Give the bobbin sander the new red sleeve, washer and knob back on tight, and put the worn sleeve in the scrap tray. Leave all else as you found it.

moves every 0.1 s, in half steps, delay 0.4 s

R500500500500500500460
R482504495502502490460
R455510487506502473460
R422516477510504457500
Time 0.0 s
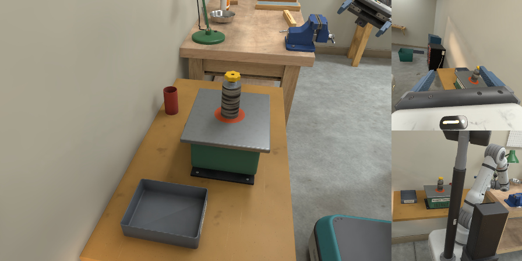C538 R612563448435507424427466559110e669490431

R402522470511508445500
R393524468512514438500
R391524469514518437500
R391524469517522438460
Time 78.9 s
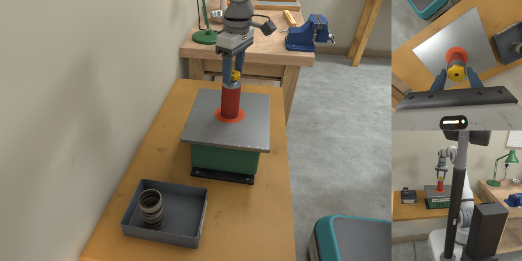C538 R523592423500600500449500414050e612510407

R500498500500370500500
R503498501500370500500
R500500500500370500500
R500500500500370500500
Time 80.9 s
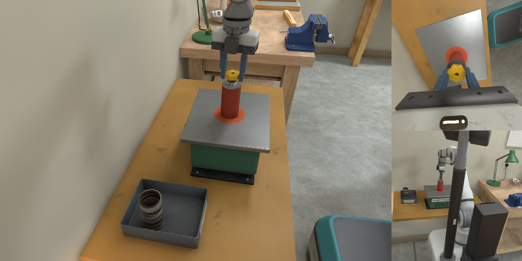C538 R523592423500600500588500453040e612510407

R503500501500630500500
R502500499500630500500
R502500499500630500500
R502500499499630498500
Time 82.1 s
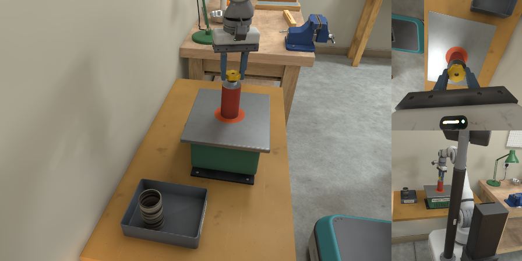C538 R523592424500600500400500505039e612510407

R499500498499630498500
R499500498499604498500
R500500500500556500500
R500500500498518501500
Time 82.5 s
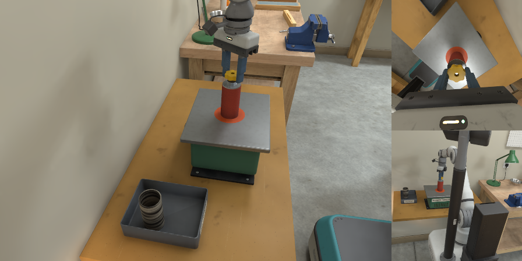C538 R523592423500600500451500587039e612510407

hold
hold
R500500500500500500511
hold
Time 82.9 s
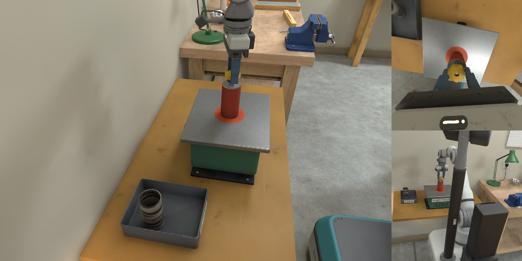C538 R523592423500600500496500600039e612510407

hold
hold
R500498500500492500500
R500498500500450500500
R500498500500404500500
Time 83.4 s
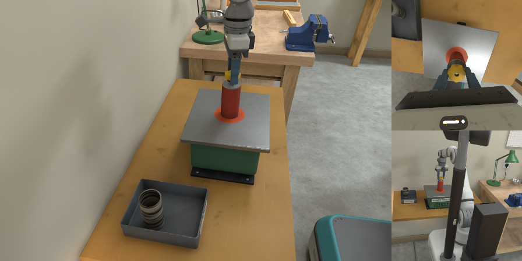C538 R523592423500600500497500600050e612510407

R500500500500376500500
R500500500500370500500
R500500500500370500500
R500500500500370500500
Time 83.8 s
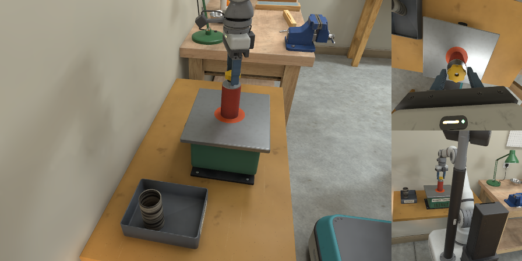C538 R523592423500600500476500597050e612510407

R502500499500370500500
R502500499500370500500
R500498500500370500500
R500498500500370500500
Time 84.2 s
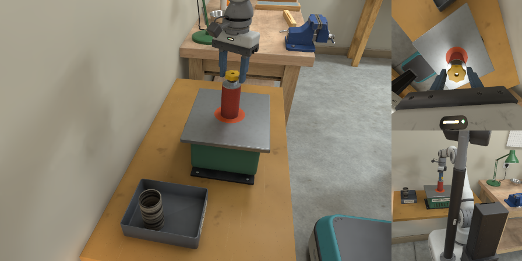C538 R523592423500600500409500542050e612510407

R500500500500370500500
R500500500500370500500
R500500500500370500500
R500500500500370500500
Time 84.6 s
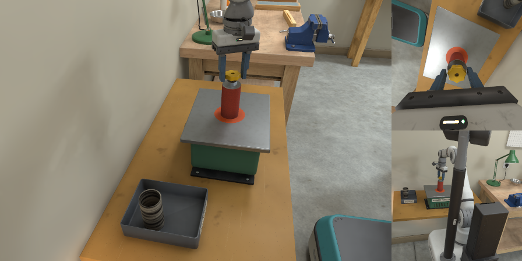C538 R523592423500600500411500455050e612510407

R502500499500370500500
R500498500500370500500
R500498500500370500500
R500500500500370500500
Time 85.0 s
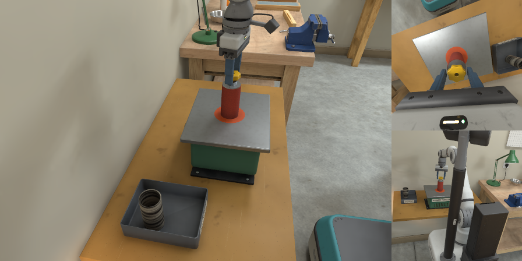C538 R523592423500600500480500402050e612510407

R502500499500370500500
R500500500500370500500
R500500500501370502500
R500500500501378502482
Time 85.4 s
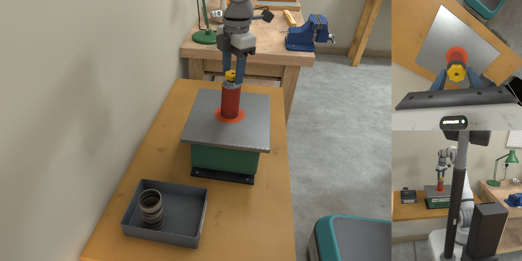C538 R523592423500600500555500416050e612510407

R502498499500420500500
hold
R500500500500494500500
R500500500500508500500
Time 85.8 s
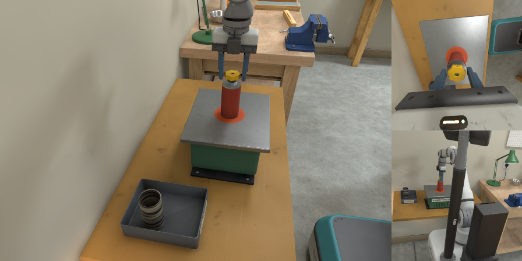C538 R523592423500600500600500502050e612510407

R500500500500550500500
R500500500500596500500
R501500502500624500500
R501500502500630500500
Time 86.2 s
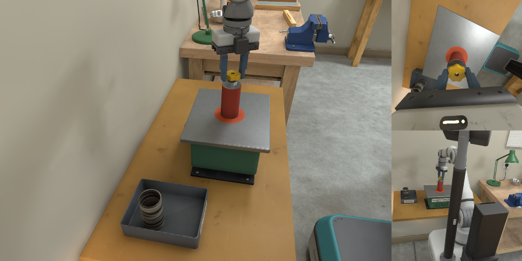C538 R523592423500600500596500526041e612510407

R501500502500630500500
R501500502500630500500
R503500501500630500500
R503500501500630500500
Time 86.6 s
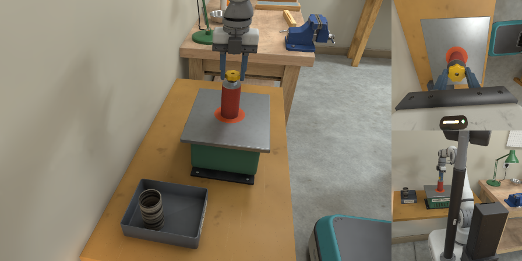C538 R523592423500600500593500462041e612510407

R502500499499630498500
R502500499499630498500
R502500499500630500500
R502500499500630500500
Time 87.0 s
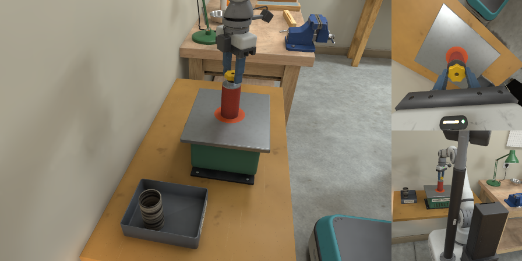C538 R523592423500600500528500404041e612510407

R502500499500630500500
R502500499500630500500
R502500499500630500500
R502500499500630500500
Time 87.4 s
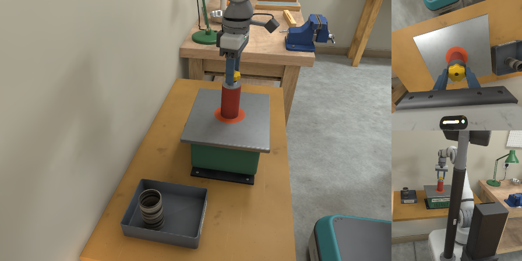C538 R523592423500600500443500418041e612510407

R501500497498632501500
R501500497498632501500
R499500498498630501500
R499500498500630500500
